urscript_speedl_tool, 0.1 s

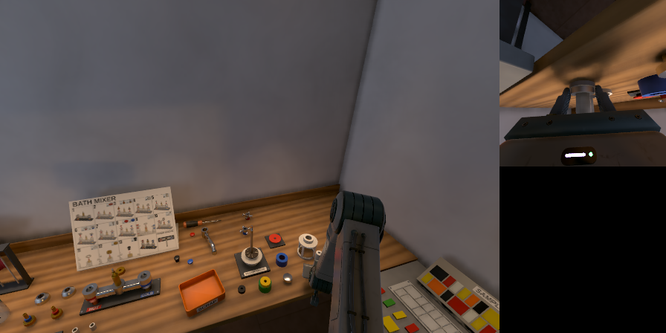R 278 815 639, 19 68 71, -97 0 26, 47. Base. Camera 838, 0 45 89, 100 0 0

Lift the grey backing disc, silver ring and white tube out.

speedl(in_tool([0.015, -0.003, 0.020, 0.00, 0.00, 0.00]), a=5)
rq_move(168)
set_base([0.000, 0.000, 0.00])
